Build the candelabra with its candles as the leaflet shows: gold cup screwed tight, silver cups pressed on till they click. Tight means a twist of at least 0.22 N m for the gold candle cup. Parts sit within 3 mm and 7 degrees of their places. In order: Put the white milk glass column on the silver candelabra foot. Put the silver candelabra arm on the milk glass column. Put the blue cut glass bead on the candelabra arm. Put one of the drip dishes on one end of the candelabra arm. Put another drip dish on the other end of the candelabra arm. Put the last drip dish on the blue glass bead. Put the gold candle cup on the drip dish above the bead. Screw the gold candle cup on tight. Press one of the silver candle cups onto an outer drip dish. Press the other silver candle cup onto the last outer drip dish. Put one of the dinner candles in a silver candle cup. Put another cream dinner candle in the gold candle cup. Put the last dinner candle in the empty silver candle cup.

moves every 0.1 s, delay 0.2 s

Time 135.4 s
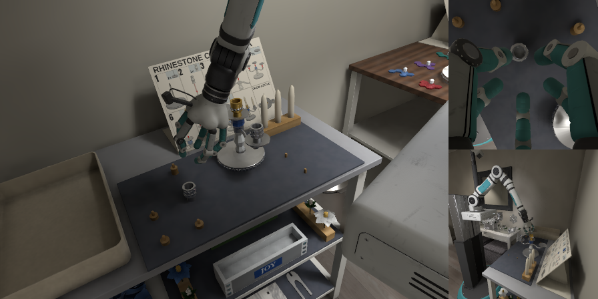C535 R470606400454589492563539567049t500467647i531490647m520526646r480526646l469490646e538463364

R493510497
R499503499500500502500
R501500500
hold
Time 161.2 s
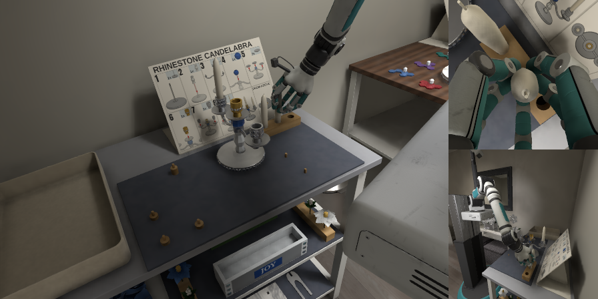C535 R534619476444583508575546548020t500482646i518495647m510513647r488516647l485495646e576494400

R499445497
R494447492500502499500
R487450485499504497500
R480455479499505497500
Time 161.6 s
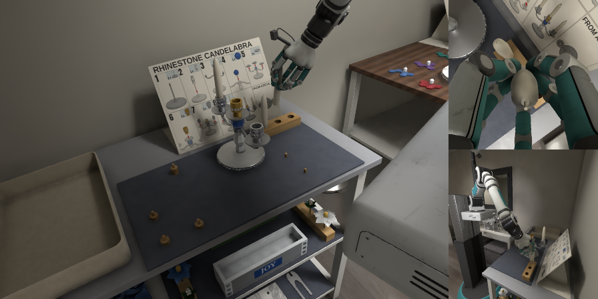C535 R534597476445583508575545548019t500482646i517495646m510513647r489515646l485495646e576479393

R475459474499505497500
R472463470499504497500
R470466468499504497500
R469471466499505497500
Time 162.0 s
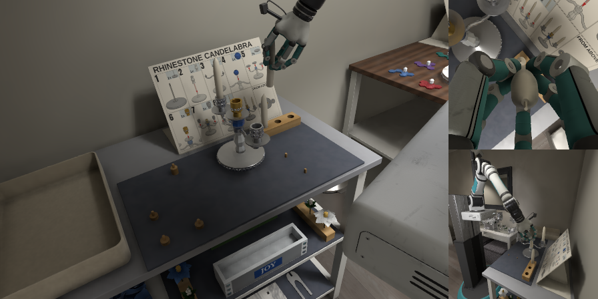C535 R527578468449585511580543542019t500482646i517495646m510513647r489515646l485495646e572463380

R467475465499505497500
R465481464499505497500
R466489464498504497500
R472501469498504497500m487484488r512486490
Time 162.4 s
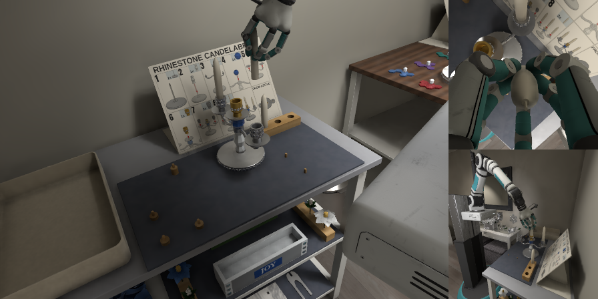C535 R513565453454588514585539536019t500482646i517495646m510513647r489515646l485495646e567451365

R480511477499503498500
R489515487499502499500
R496514495
R500508499500501500500
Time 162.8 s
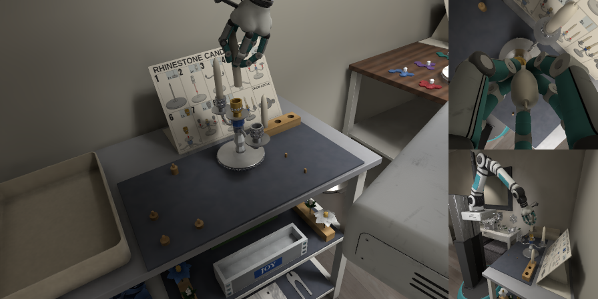C535 R501565440459590515588536530019t500482646i517495646m510513647r489515647l485495646e563447358

hold
R502499499500500500500
hold
R501500499
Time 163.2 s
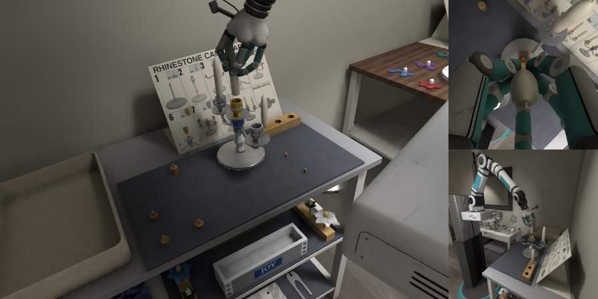C535 R500569439459590516589535529019t500482646i517495646m510513647r489515647l485495646e561448359

R501506499501500502500
R501512499503500504500
R502512499
R502508499
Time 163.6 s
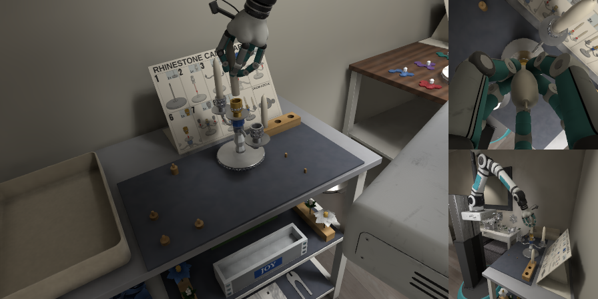C535 R500570439458590516589536529019t500482646i517495646m510513647r489515647l485495646e561449359

R502506500
R501506500
hold
R501500499
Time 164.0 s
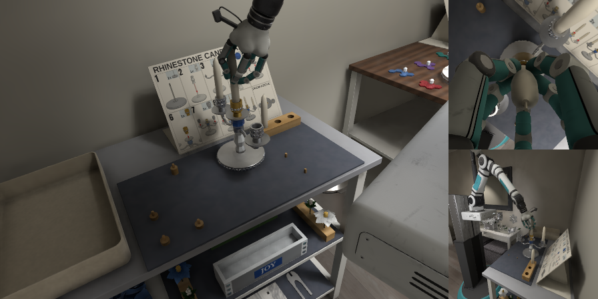C535 R500575439456588518588538530019t500482646i517495646m510514647r489515647l485495646e561450361

hold
hold
hold
hold
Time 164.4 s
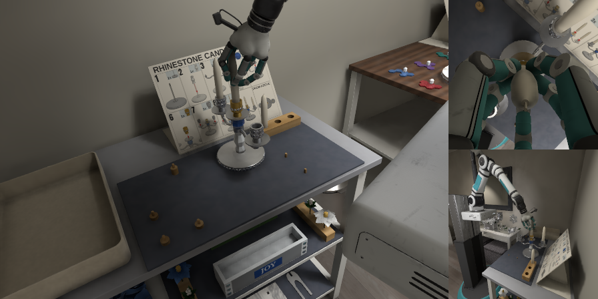C535 R500576439456588518588538530019t500482646i517495646m510514647r489515647l485495646e560450362

hold
R502499500
hold
Rt501511495i482504490r513486490l517506489
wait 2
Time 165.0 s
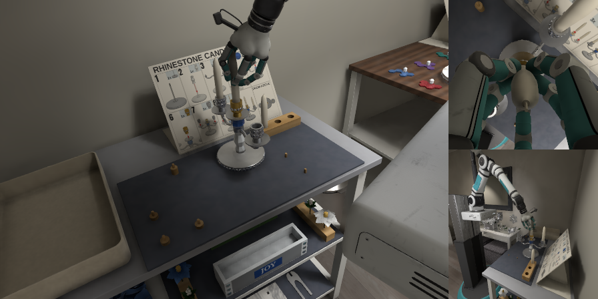C535 R500576439456588518588538530019t500482646i517495646m510514647r489515647l485495646e561450362

R501506499t501511494m487483487
R501513499
R501512500
R501507500
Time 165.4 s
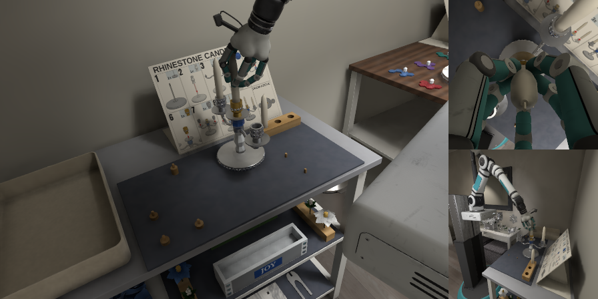C535 R500578439456588518588538530019t500482646i517495646m510513647r490515647l485495646e560451362

R502503499
hold
hold
hold
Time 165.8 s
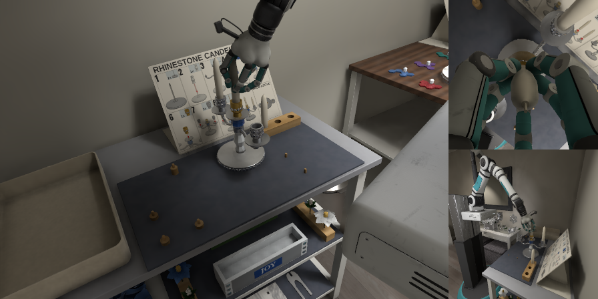C535 R500581439456588518588538530019t500482646i517495646m510513647r490515647l485495646e559452364

Rt501509496i486504493m490487491r509490493l513505492
R500499499t500503499i495501498m496495498r503496498l505502498
Rt500499500i501500500m500501500r500501500l499500500
R501498500
Rt500499499m500501499r500501499
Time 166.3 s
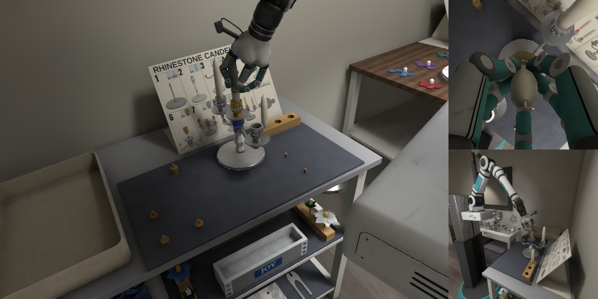C535 R500581439456588518588538530020t500482647i518494647m511514647r489515647l484495647e559452364

R501496500i500500499m500500499r500501499l499500499
R501486499t500497499i502499499m501502499r498502499l497499499
R501472499t500493500i506497499m505507499r496505500l492497499
R502460499500501501500t500493501i507497500m505507500r496505500l492497500
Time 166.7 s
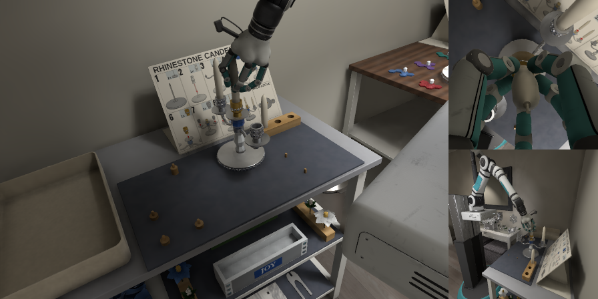C535 R500580439456588518588538529024t500480646i519494647m511515647r489517646l483495646e559452364

R502453501501503501500t500498501i502499501m502503501r499501501l497499501
R505451505501504502500t500498501i503499501m502503501r498502501l496499501
R509455511501503502500t500498500r498502500
R517475522500503502500r498502500
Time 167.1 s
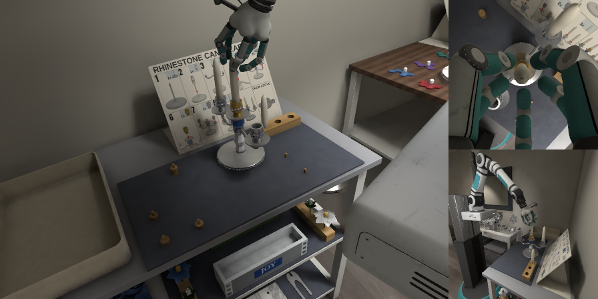C535 R501562440456587520588538527035t500474647i525492647m515521647r485521647l476492646e563446356

R522498531500504502500
R523519533501504502500
R522532529501504502500
R520538525501505502500
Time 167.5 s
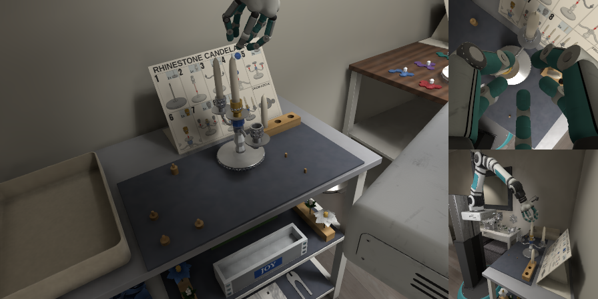C535 R508555450454586523588541523040t500472647i526491647m516522647r484523647l474492647e567445355

R518540522502505503500
R516541520502504502500
R515543519501504502500
R514544518501504502500
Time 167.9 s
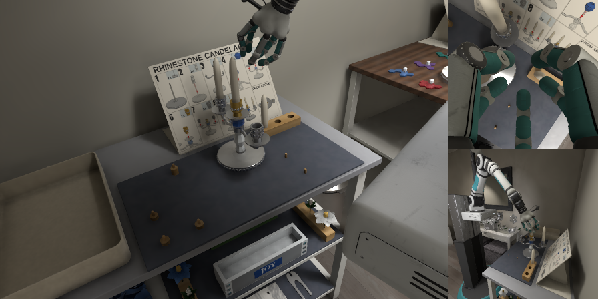C535 R515572461453584527588544518040t500472647i526491647m516522647r484523647l474492647e567453368

R513542515502504502500
R509534510502504502500
R505524504
R502512501
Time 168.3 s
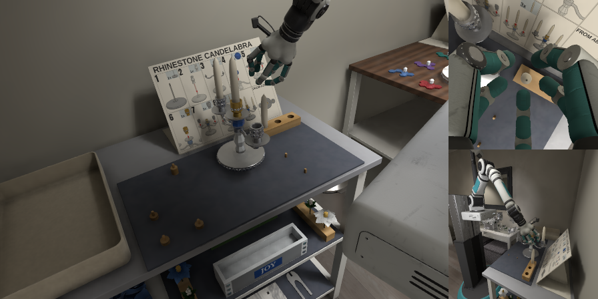C535 R520590469452582530588546513040t500472647i526491647m516522647r484523647l474492647e567464380

hold
hold
hold
hold
hold
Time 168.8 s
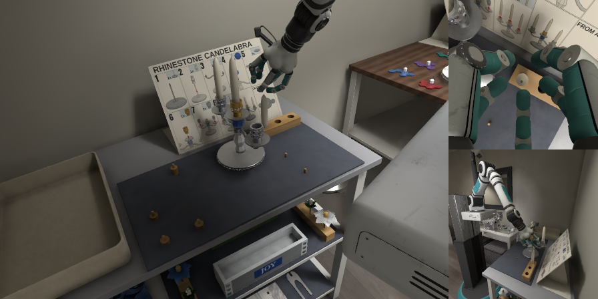C535 R521595470452582531588547512040t500472647i526491647m516522647r484523647l474492647e567468384

hold
hold
R500499499
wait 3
R502512497
R503526496
R503538496499500499500
R503542498
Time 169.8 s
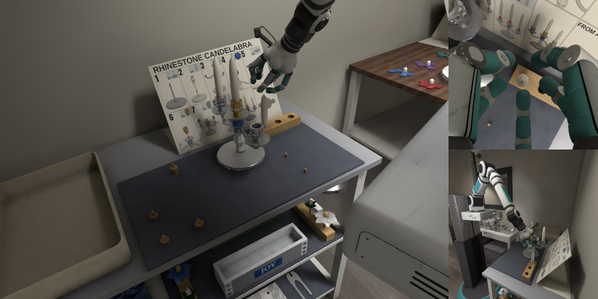C535 R521597470452582531588547513040t500472647i526491647m516522647r484523647l474492647e567469385

R502540498
R502532498
R501522498
R501515499t500502500i498501500m498498500r501498500l502500500
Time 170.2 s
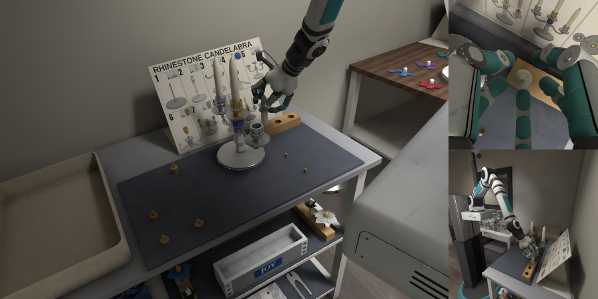C535 R522614469453583530588546512040t500472647i526491647m516522647r484523647l474492647e565480392

R500511499t500505500i495502500m496495500r503495500l505501500
R500508499t500505500i495502500
R500504499t500505500i494502500m496495500r504495500l505502500
Rt500505500i494502500m496495500r504495500l505502500
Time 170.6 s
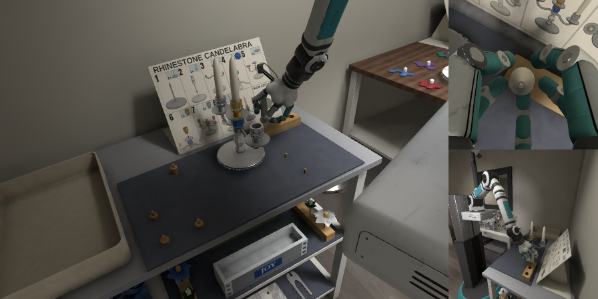C535 R522623469453583531588546512036t500474647i525492647m515521647r484521647l475492647e565486395

Rt500505500i494502500m496495500r504495500l505502500
Rt500505500i494502499m496494499r501499499l505502500
Rt500500499i499500499m496494499l506502500
Rm499498499l506502500
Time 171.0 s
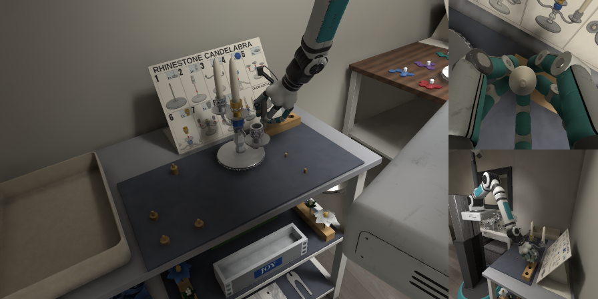C535 R522624469453583531588546512024t500479647i519494648m511515648r488517648l481494647e565487395

Rt500507497i491503496m495493496r506492496l507502496
Rt500513495i483505492m491488492r510487493l513504492
R500497499m491487491r509487493l512504491
R500487499t500510495i484505491r509488493l513504492
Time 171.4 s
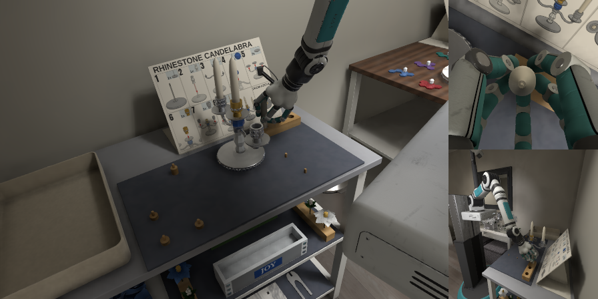C535 R522624469453583531588546512022t500479647i519494647m510514648r488516646l484495648e565487395

R500475498500500500500t500510495i483505491m490486490r511486491l514505491
R498463492500499499500t500512494i482505489m489484489r512485490l516505490
R496456483499497499500t500513493i480506489m488483488r513483489l518506489
R495455474499496499500m488483487
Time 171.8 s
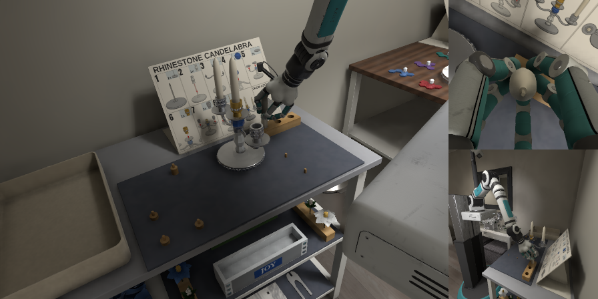C535 R522619469453583530588545512020t500481647i517495647m509513647r489515647l484495647e565483393

R495458468499495498500
R494460465498495498500i481505489r512484488
R493462464498495498500
R493464462498495498500
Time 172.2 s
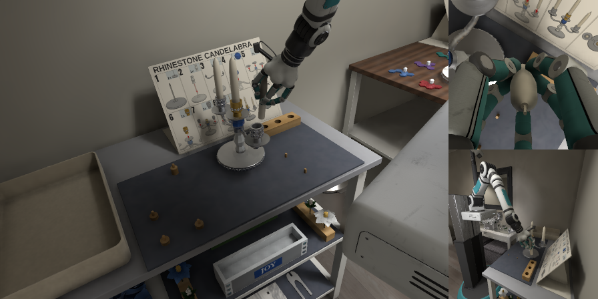C535 R520601459454584528589543516018t500482646i516495647m509513647r489514647l484495647e565467382

R493465461498495498500
R493466459498495498500
R493467458499495497500
R492471457499495497500
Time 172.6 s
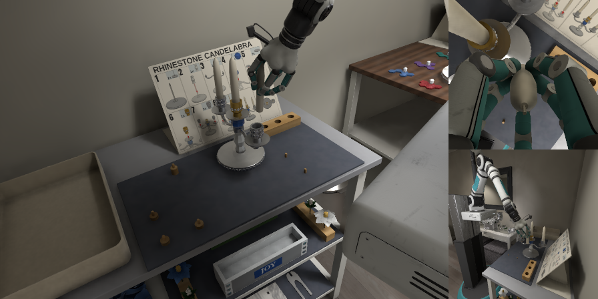C535 R518586443455586522589541522018t500482646i516495647m509513647r489514647l484495647e566453368

R492476456498495498500
R493487461498496498500
R495499469499497499500
R497508481499497499500
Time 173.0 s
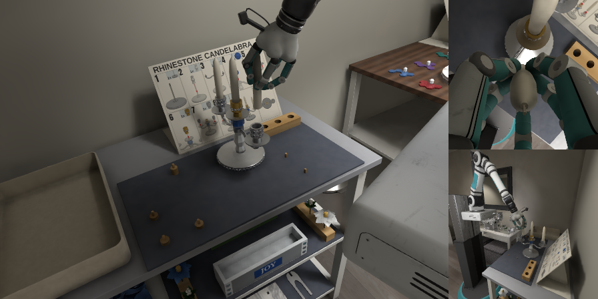C535 R514573425456588518588538527018t500482646i516495647m509513647r489514647l484495647e568443351

R499511492
R500508498
R501502499i482505490r513483488
hold
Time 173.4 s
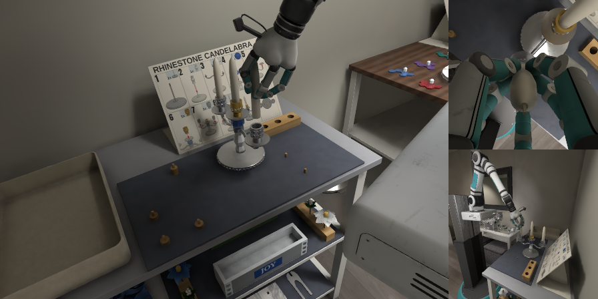C535 R513576416457589516588537530018t500482646i516495647m509513647r489514647l484495647e568442347

hold
hold
hold
R502499500
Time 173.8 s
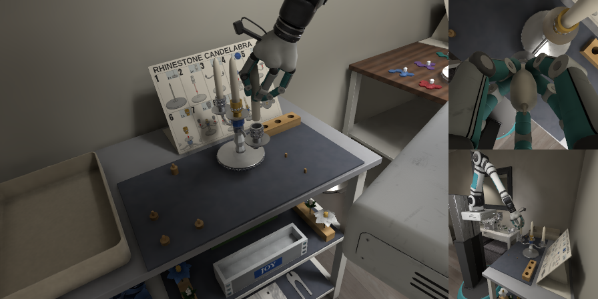C535 R513576416457589516588537530018t500482646i516495647m509513647r489514647l484495647e568442348

R502500500
hold
hold
Rt500512494r514483487
hold
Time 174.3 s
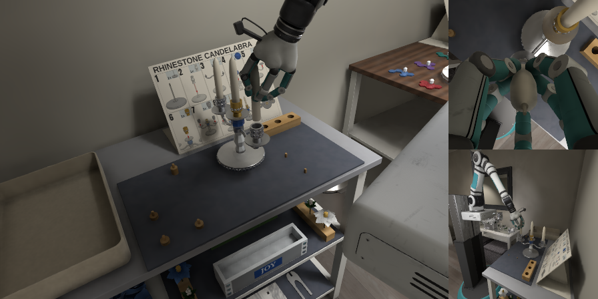C535 R513577416457589516588537530018t500482646i516495647m509513647r489514647l484495647e568442348

R501502499
R501509499501500499500
R500512499
R500509500
R501507500
R502506499
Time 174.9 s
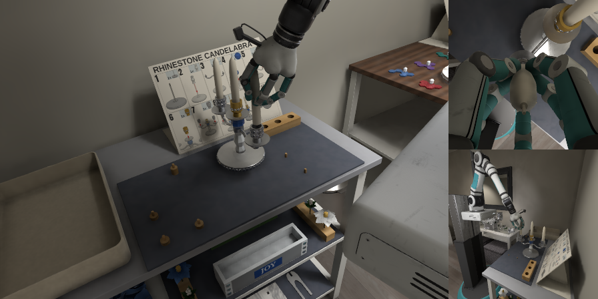C535 R513580416458589516588536530018t500482647i516495647m509513647r490514647l484495647e566443350

R502504499
hold
hold
hold
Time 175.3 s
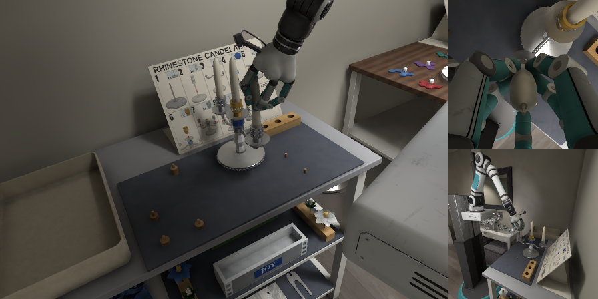C535 R513583416458589516588536530018t500482647i516495647m509513647r490514647l484495647e565444352

R501506500
R501513500t500511494i483505490r514482486
R501513500
R501507499
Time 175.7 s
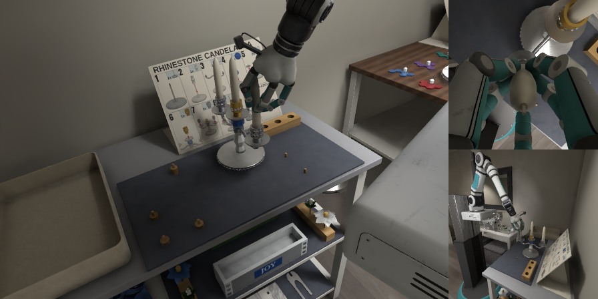C535 R513585416458589516588536530018t500482647i516495647m509513647r490514647l484495647e565445353

R501502499
hold
hold
Rt500509496i487504493m490488491r511486490l514505492
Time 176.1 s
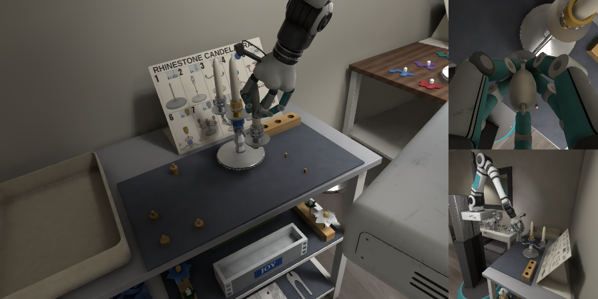C535 R513588416458589516588536530018t500482647i517495647m509513647r490514647l484495647e563446356

Rt500503498i495501498m497496497r504495497l505502497
R501498499t500499500i501500500m501500500r500501500l499500500
hold
Rt500499500m500501500r499501500l499500500
R501497500i500500499
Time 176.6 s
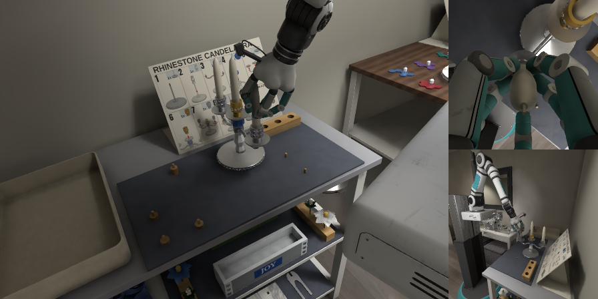C535 R512588416458589516588536530021t500480647i518495647m510514648r489515647l483494647e563446356

R501485500t500497499i502499499m501502499r498502499l497499499
R501472500t500494500i507497499m505507499r496505499l493497499
R502459499t500493500i508497500m506508499r495507499l493497500
R504453499500501500500t500499500i502499500m503503500r499501500l498499500
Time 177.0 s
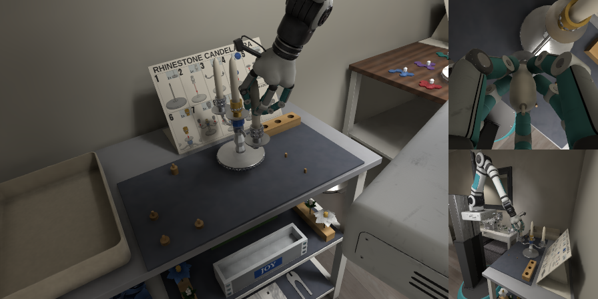C535 R512584416458589516588536530024t500478646i519494647m510515647r488517647l481494646e564445354

R513455497500504501500t500498500i502499500m502502500r499502500l498499500
R524462496500507501500t500496500i504499500m503503500r498503501l496499500
R537474494500510502500t500492500i508497500m505507500r495507500l492498500
R546484493501511502500t500490500i510497500m507509500r494509500l489497500
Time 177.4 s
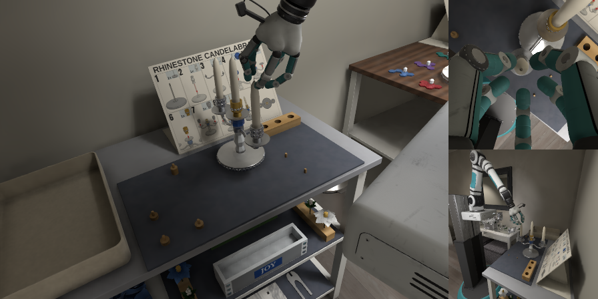C535 R516565416458589519589536527035t500474647i524492646m515521647r485521646l476492646e571439340

R550491492501511502500t500489500i511496500m507510500r493510500l488496500
R548494493500510502500t500489500i511497500m507509500r494509500l489496500
R539497494500508502500t500493500
R527499496500506501500
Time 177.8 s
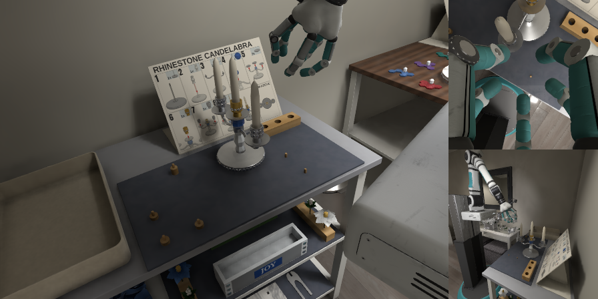C535 R535559413459587526591539513059t500462647i535489646m522530647r478530646l465489646e580435326

R514500498
R505500500500501500500
hold
hold
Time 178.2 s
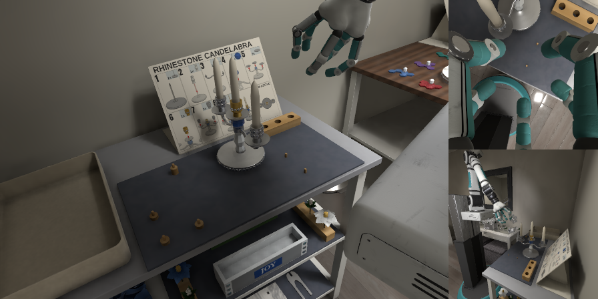C535 R545558412459586529591541507070t500457647i541487646m526535647r475535646l459487646e582435320

hold
hold
hold
hold
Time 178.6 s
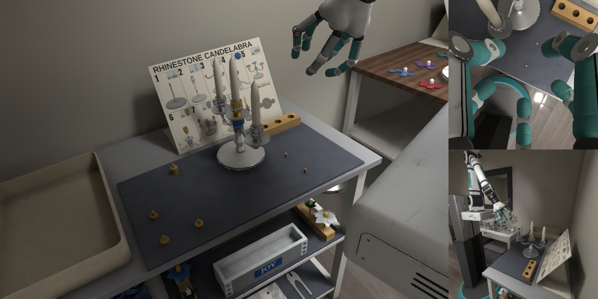C535 R545558412459586529591541506070t500457647i541487646m526535647r475535646l459487646e582435320

hold
hold
hold
hold
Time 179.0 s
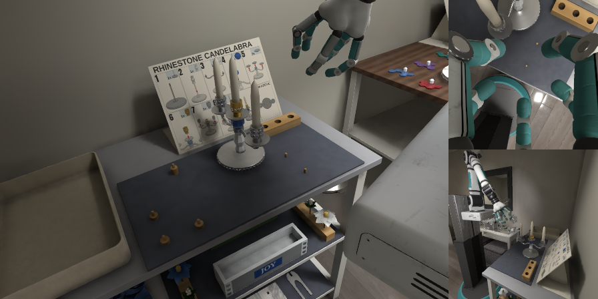C535 R545558412459586529591541506070t500457647i541487646m526535647r475535646l459487646e582435320

done
